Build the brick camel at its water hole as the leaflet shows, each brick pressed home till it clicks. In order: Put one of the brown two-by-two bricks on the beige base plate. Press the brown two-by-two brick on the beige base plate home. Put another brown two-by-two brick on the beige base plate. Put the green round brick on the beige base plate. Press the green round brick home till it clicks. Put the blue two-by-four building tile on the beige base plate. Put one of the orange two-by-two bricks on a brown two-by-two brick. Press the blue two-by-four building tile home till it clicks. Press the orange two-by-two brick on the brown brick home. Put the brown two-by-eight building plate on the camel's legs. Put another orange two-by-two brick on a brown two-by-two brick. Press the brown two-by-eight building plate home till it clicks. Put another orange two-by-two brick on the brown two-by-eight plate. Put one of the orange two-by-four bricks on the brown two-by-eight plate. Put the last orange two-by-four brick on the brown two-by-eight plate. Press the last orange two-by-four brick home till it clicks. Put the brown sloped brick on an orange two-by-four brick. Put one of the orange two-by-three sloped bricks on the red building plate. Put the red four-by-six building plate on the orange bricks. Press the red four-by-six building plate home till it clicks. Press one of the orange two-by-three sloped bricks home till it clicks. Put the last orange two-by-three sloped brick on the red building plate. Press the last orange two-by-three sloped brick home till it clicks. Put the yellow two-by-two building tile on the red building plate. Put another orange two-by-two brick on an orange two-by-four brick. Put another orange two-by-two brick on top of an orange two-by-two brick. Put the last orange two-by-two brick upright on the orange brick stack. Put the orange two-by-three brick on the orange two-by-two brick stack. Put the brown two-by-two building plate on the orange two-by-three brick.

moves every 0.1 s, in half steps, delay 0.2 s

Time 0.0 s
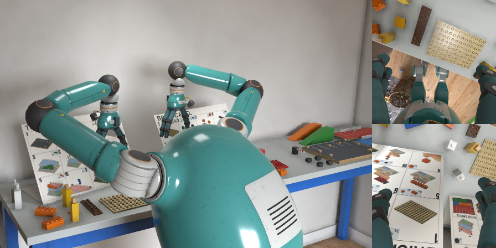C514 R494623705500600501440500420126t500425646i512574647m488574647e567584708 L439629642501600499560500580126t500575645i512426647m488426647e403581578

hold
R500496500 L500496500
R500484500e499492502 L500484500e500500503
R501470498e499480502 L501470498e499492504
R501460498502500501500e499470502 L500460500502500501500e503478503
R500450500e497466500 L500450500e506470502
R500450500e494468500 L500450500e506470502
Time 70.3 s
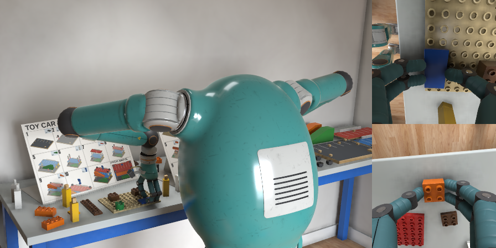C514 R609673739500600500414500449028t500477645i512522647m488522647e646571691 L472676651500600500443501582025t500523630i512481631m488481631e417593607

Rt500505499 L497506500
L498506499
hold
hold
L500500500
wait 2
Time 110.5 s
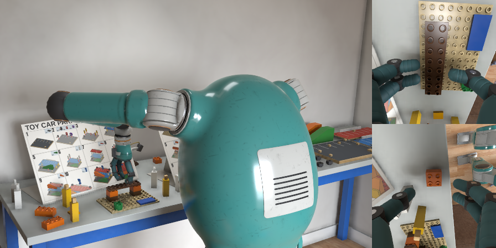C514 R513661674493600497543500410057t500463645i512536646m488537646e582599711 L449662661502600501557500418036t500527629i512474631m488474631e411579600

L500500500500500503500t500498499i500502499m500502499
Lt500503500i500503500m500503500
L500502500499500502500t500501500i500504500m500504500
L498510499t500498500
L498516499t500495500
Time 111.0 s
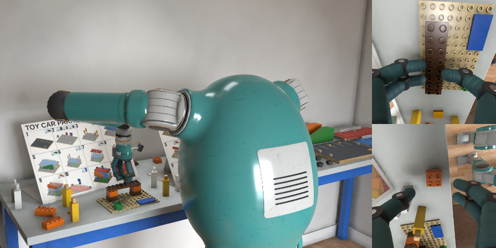C514 R513661674493600497543500410057t500463645i512536646m488537646e582599711 L449662661500600500557500418021t500520629i512482631m488482631e412579601

L500514500t500498499i500502499m500502499
L502510501t500494497i500506497m500505497
L501508498t500500499i500501500m500501500
L501508498t500497499i500503499m500503499
L501508498t500500502i500497501m500498501
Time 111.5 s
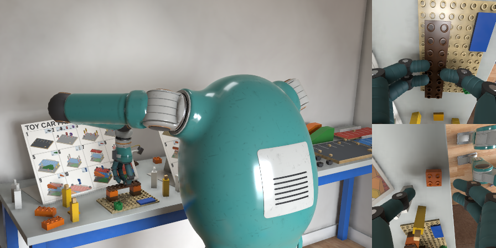C514 R513661674493600497543500410057t500463645i512536646m488537646e582599711 L449665661500600500557500418009t500515627i512489629m488488629e412581601

L500512497t500500502i500496502
L501514496m500497502
L500518497i500495503
L498520496t500502503m500497503
L500522494t500503504i500495503
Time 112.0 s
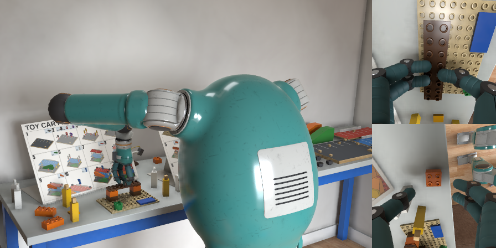C514 R513661673493600497543500410057t500463645i512536646m488537646e582599711 L449666661500600500557500418009t500513627i512488629m488487629e412581601

L500522494i500495504
L500526494t500504504m500496504
L498528493t500504505i500494505
L498532493t500505505
Lt500505506m500496505
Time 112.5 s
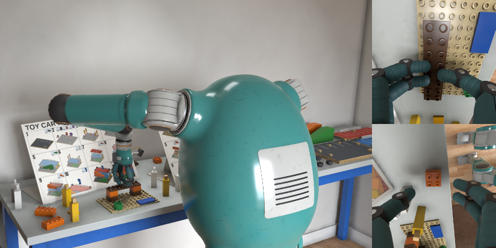C514 R513661673493600497543500410057t500463645i512536646m488537646e582599711 L449667661500600501557501418009t500513627i512488629m488487629e412582601

Li500493506m500495505
Lt500506507m500495506
hold
L498526493t500507507i500492507m500494506
L498496496t500507507m500494506
L500464500t500508507m500494506
L499452504i500494504
L500456503t500498498i500502498m500502498
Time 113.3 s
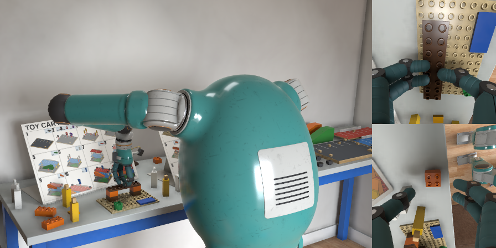C514 R513661673493600497543500410057t500463645i512536646m488537646e582600711 L449665660500600500557500418017t500517633i512483634m488483633e411580601

L501478498t500495496i500505496m500504496
Lt500495495i500506495
hold
Lm500501499
hold
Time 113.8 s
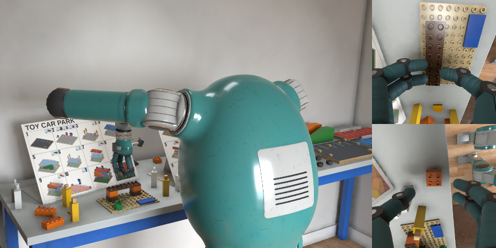C514 R513661674493600497543500410057t500463645i512536646m488537646e582599711 L449657661500600500557500418013t500515629i512486631m488485631e411577600

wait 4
L500502500t500502503i500498503m500498502
Lt500515512i500485511m500486511
Lt500535519i500464518m500464518
Lt500550514i500451514m500451514
Lt500543505i500456505m500455505
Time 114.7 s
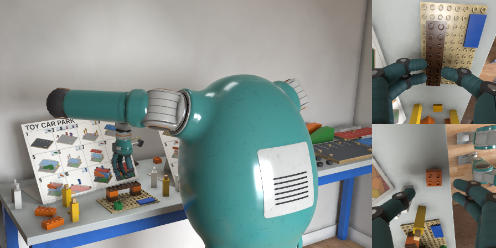C514 R513661674493600497543500410057t500463645i512536646m488537646e582599711 L449658661500600500557500418040t500529641i512472642m488472642e411577600

hold
Lt500513497i500487497m500487497
hold
Lt500504499
hold
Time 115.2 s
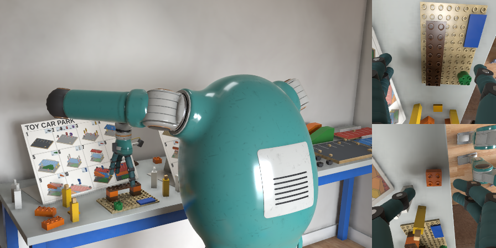C514 R513661674493600497543500410057t500463645i512536646m488537646e582599711 L449658661500600500557500418126t500574646i512427647m488426647e411577600

R500508500t500505500i500495500m500495500 Lt500501500
R497524500498504499500
R497538500m500495500 Lt500499500
R500548500500502500500t500505500i500495500m500495500
R500546500500502500500t500505500m500495500
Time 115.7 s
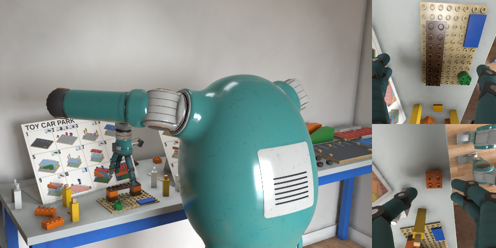C514 R512665674494600497541500409048t500467645i512532646m488532646e582602710 L449658661500600500557500418126t500575646i512426646m488426646e411577600

R500534500i500496500m500495500
R500522500t500504500i500496500m500495500
Rt500505500i500496500m500495500
Ri500496500m500495500
Rt500504500i500496500m500495500
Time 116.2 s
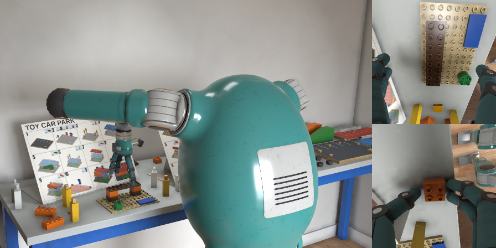C514 R512673674494600497541500409034t500474645i512526646m488525646e582606709 L449658661500600500557500418126t500575646i512426646m488426646e411577600

Rt500504500i500496500m500495500
Rt500504500i500496500m500495500
Rt500499500i500496500m500501500
Rt500502499i500499500m500498499
Rt500506498i500497499m500495498
Ri500498499m500495499
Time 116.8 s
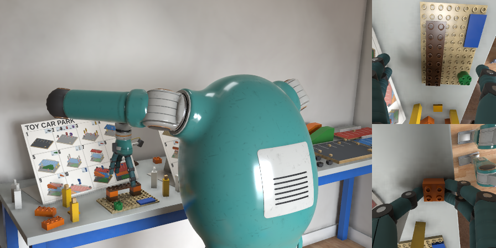C514 R512673674494600497541500409029t500476646i512522647m488522647e582606709 L449658661500600500557500418126t500575646i512426646m488426646e411577600

hold
Ri500497499 L498492499t500492500i500509500m500509500
L495478493500498500500t500488500i500513500m500513500
L483464477500496500500t500489500i500512500m500512500
L463458455500496500500t500491500i500511500m500511500
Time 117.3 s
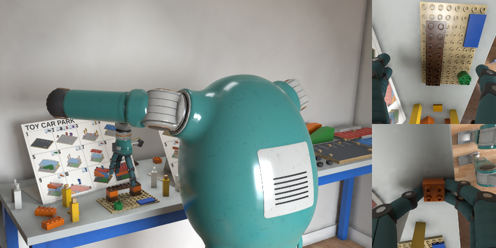C514 R512673674494600497541500409028t500477645i512523646m488522647e582606709 L448655660500600500558500418117t500568646i512434647m488434647e411575599

L447462436500494500500t500493500i500512500m500512500
L436474424500492500500t500494500i500512500m500512500e485460408
L432486420500492500500t500494499i500512500m500511500
L432492420500490500500t500494499i500512500m500512500
L432496417500490500500t500493500i500511500m500512500
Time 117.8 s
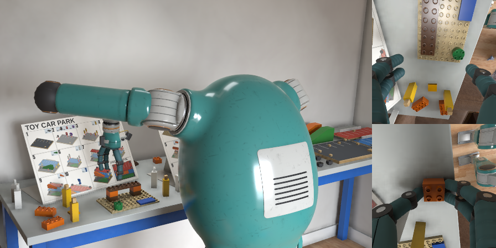C514 R512673674494600497541500409028t500477645i512523646m488522647e583606709 L436647645500600501562501422090t500557646i512450647m488450647e407566577

L432498417500490500500t500492500i500505500m500505500
L432502417498490499500t500490500i500504500m500505500
L432506417498492499500t500490500
L430514419499492502500t500501500i500501500m500501500
L432522420499490502500t500496499i500507499m500506499
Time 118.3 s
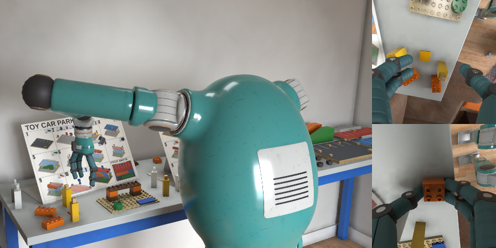C514 R512673674494600497541499409028t500477645i512523646m488522647e583606709 L415647620500600501570500428065t500544646i512462647m488462647e410558551

L438534428500492500500t500497500i500501500m500501500
L446550437500494500500t500495500
L463554455500494500500t500497500i500501500m500501500
L480548477t500498500i500499500m500499500
L492532493
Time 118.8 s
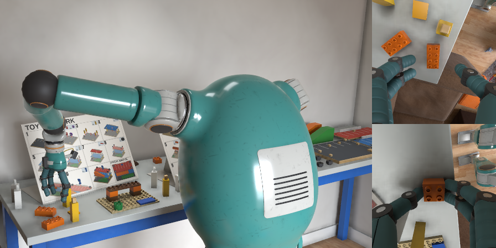C514 R512673674494600497541500409028t500477645i512523646m488522647e583606709 L400656603500600500574500433059t500540645i512464647m488464647e414556542

L498514499
hold
hold
hold
hold
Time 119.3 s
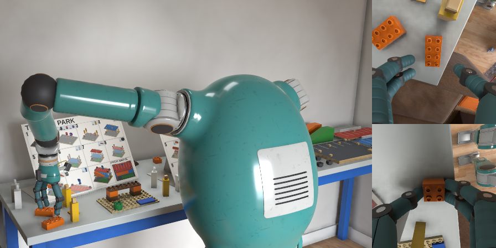C514 R512673674494600497541500409028t500477645i512523646m488522647e582606709 L399662601500600500575500434058t500538645i512463646m488463647e413558543

hold
L502498501
hold
L499498502
hold
L500500500
L500504500t500496500i500504500m500504500
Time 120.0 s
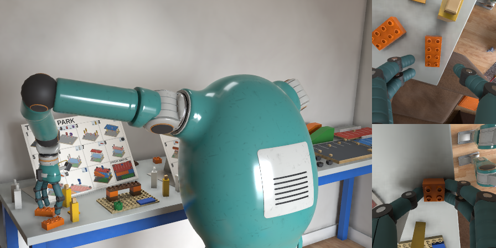C514 R512673674494600497541500409028t500477645i512523646m488522647e582606709 L399661601500600500575500434058t500538645i512463646m488463647e413558543

L499516502500498500500t500495500i500505500m500505500
L497530503t500495500i500505500m500505500
L499542502t500495500i500505500m500505500
L499548502499498502500t500495500i500505500m500505500e486520522
L498542499t500495500i500505500m500505500
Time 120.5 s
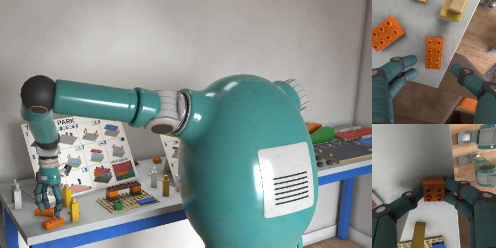C514 R512673674494600497541500409028t500477645i512523646m488522647e582606709 L399666601500600500575500434049t500534645i512468647m488468647e412561545

L499528502500500500500t500495500i500505500m500505500
R501502498 L501516498t500495500i500505500m500505500
Lt500495500i500505500m500505500
Lt500495500i500505500m500505500
L500500500t500495500i500505500m500505500
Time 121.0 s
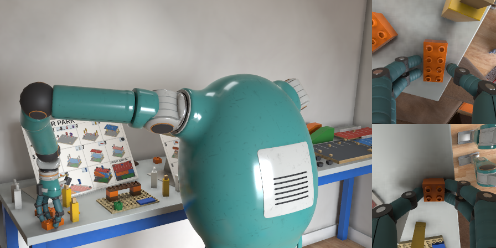C514 R512673674494600497541499409028t500477645i512523646m488522647e583606709 L398674601500600500576500435034t500526645i512475647m488475647e410564549

Lt500499500i500505500m500505500
Lt500497499i500502499m500502499
Lt500494498i500503499m500504499
Lm500503499
Lt500493498i500504499m500504499
hold
R500498500
R500484500
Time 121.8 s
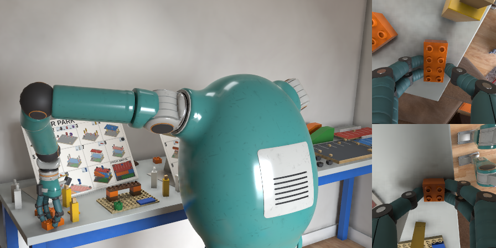C514 R512673674494600497541499409028t500477645i512523646m488522647e583606709 L399674601500600500576500435028t500523645i512478647m488478647e410564549

R497464500
R491438498501498498500
R481420497501496498500
R461416493500494500500
R440424487500494500500
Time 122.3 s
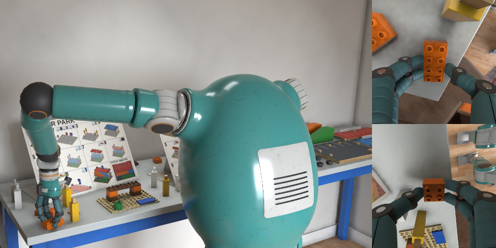C514 R510661673494600497542500409028t500477645i512523646m488522647e579599711 L399674601500600500576500435028t500523645i512478647m488478647e410564549

R418442485500494500500
R407458483500492500500
R399476482500490500500
R398488481500490500500
R398496481502492501500
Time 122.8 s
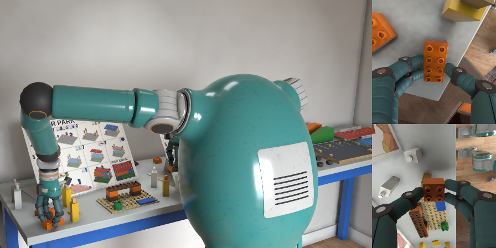C514 R485646668495600496549499413028t500477645i512523646m488522647e557592707 L399674601500600500576500435028t500523645i512478647m488478647e410564549

R395502481502492501500
R395510481500492503500
R399518482500492503500
R411532484502494501500
R422542486502494501500
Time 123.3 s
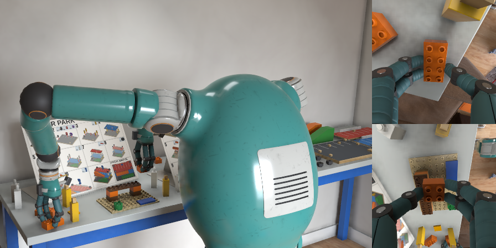C514 R460648663495600496555500417028t500477645i512523646m488522647e533590692 L398674601500600500576500435028t500523645i512478647m488478647e410564549

R451544492
R477538499500498503500
R493524502
hold
hold
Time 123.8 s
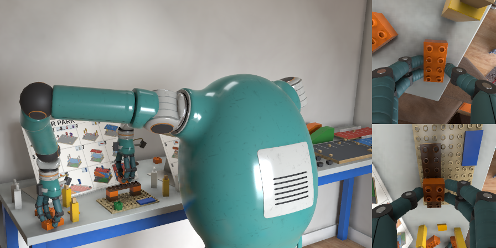C514 R448657661495600496558500419028t500477645i512523646m488522647e524593680 L399674601500600500576500435028t500523645i512478647m488478647e410564549

hold
R500500500500498500500t500510497i500492498m500491497
R500502503498496499500t500518494i500487496m500485495
R500502503497496500500t500522491i500483494m500482493
R500504503497496500500
R500506503i500483494
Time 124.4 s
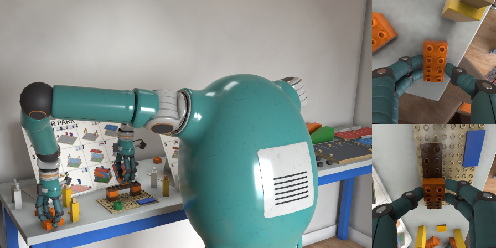C514 R448658662495600496560499420026t500478645i512522646m488521646e524593680 L398674601500600500576500435028t500523645i512478647m488478647e410564549

R500508500
R500508500
R502506501
hold
R500502497
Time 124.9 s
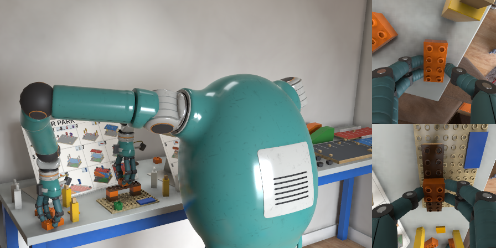C514 R448660662495600494561499421026t500478645i512522646m488521646e524594680 L398674601500600500576500435028t500523645i512478647m488478647e410564549

hold
R497502500
hold
R499502502
R502506501
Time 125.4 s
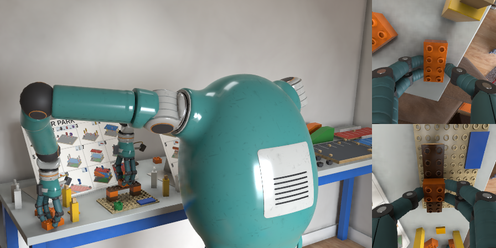C514 R448660662495600495561499420025t500478645i512522646m488521646e524594680 L399674601500600500576500435028t500523645i512478647m488478647e410564549

R502510501498500499500
R502512501
R502514501
R502516501498498499500
R502516501498498496500
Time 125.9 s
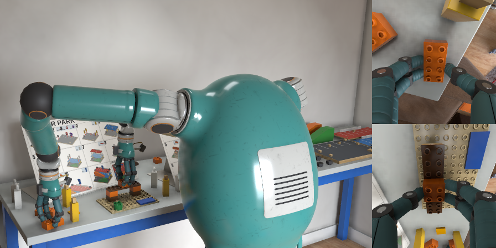C514 R448661662495600494561498421025t500479645i512522646m488521646e524595679 L399674601500600500576500435028t500523645i512478647m488478647e410564549

R503520500498500496500
R503522500
R504522501498500499500
hold
hold
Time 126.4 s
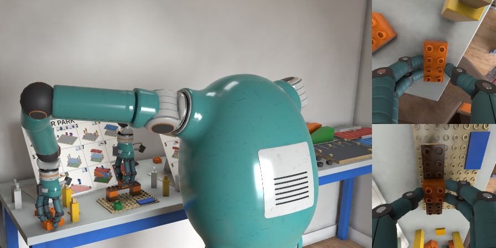C514 R448661662496600492561496421025t500479644i512522645m488521646e524595679 L399674601500600500576500435028t500523645i512478647m488478647e410564549

R503510500503500500500t500511497i500492498m500491498 L499482502
R501500498504500501500t500500501i500499500m500499500 L499460502
R501500498504500501500t500499500i500501500m500501500 L499430502500502500500
R500498500t500498500i500503500m500503500 L502410501500504500500
R500484500t500497499i500504500m500504500 L512404513500504500500
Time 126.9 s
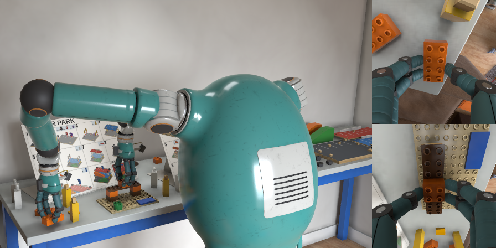C514 R448661662495600494561498421028t500477645i512523646m488522646e524595680 L399666601500600500575500434028t500523645i512478647m488478647e412560545

R503466503t500492500i500508500m500509500 L529412530500506500500
R515444507t500487500i500511500m500513500 L549440553500506500500
R531430516i500510500e523464546 L565470572498506499500
R555436529 L571490583498508499500
R575450538501500498500t500497501i500503501 L573498584500508500500e471524573
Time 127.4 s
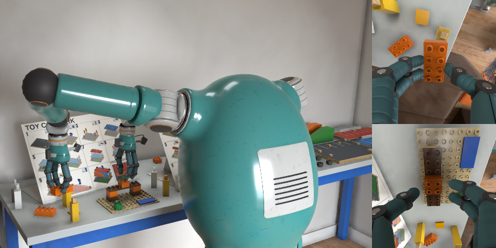C514 R453647664495600495561499421054t500464645i512535646m488535646e527589686 L411646615500600500571500430028t500523645i512478647m488478647e413555545

R588466542 L574500582500508500500
R592478543500500497500 L575500581501508498500
R593488546500500497500 L574500582501508498500
R593496546501500496500 L574502582500508500500
R593500546 L574502582500508500500
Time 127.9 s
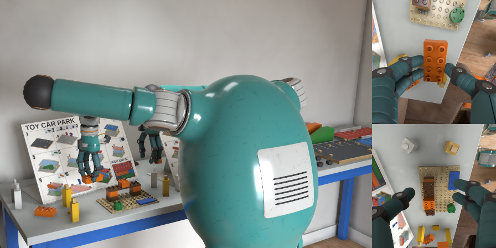C514 R477640676496600496561500420057t500462646i512537647m488537646e547588704 L431646637500600500565500424028t500523645i512478647m488478647e407563568

R594500547e592492537 L574500580501508498500
R594502547503500497500 L574500580501506498500
R593500546 L573502581500506500500e526518604
R594502544 L569514576500506500500e531520598
R594500547500500497500 L562522566502506501500e532522583
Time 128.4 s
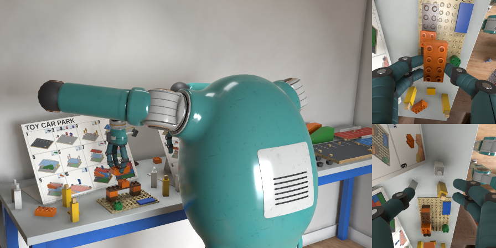C514 R503640689497600498561500420057t500462646i512537647m488537646e573586713 L451646660500600500560500420028t500523645i512478647m488478647e410570597

R593502546 L535534539
R591500544503500497500 L510536513501502498500
R593500546 L500524500
R593500546
R590500543
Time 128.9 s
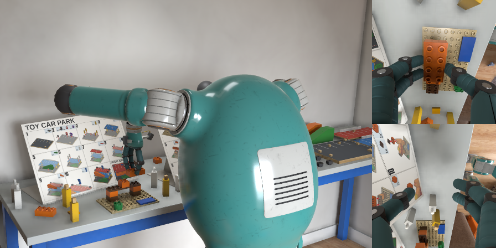C514 R529640702499600500561500420057t500462646i512537647m488537646e601582714 L457654667500600500558500419028t500523645i512478647m488478647e415576609

R582502539501500498500
R560502531
R538500520
R518500510
R506500502
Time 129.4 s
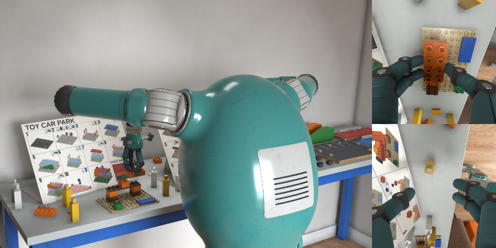C514 R546640710499600500561501421057t500462646i512537647m488537646e621576709 L458654667500600500558500419028t500523645i512478647m488478647e415576608

hold
R500500500
L500502500t500492498i500506498m500507498
L500510500500500503500t500485495i500512496m500512496
L500520500t500478491i500518493m500518493
L500524497t500478491
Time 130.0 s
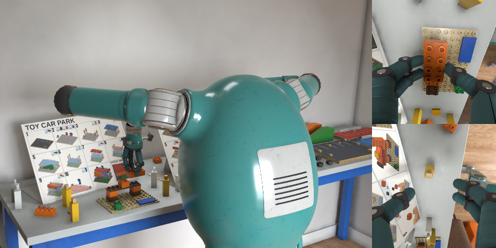C514 R547640711499600500561500420057t500462646i512537647m488537646e622576708 L457654667499600500558501419027t500523645i512479646m488479647e415576609

L497522497i500517494
L497518497
L498514499
L498510499
L498506499
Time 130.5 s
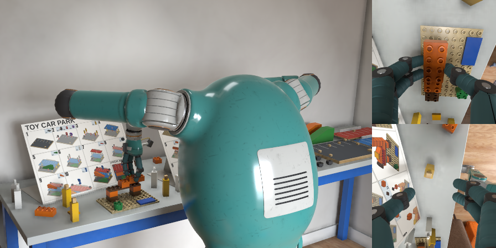C514 R547640711499600500561500420057t500462646i512537647m488537646e622576708 L457660666499600500558501419026t500522645i512479646m488479646e415579609

L497504500
L499502502
L502502501
hold
L503502500
L501504498
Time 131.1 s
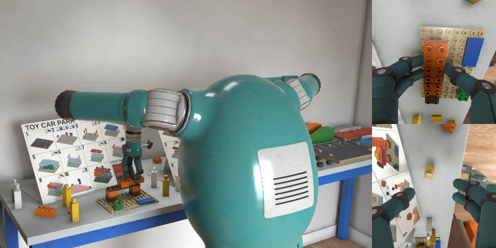C514 R547640711500600500561500420057t500462646i512537647m488537646e621576708 L457661666499600500558501419026t500522645i512479646m488479646e415580609

L501508498
L500510497502500501500
L500514497
L500516497
L500520497500500500500
L498520496502500501500
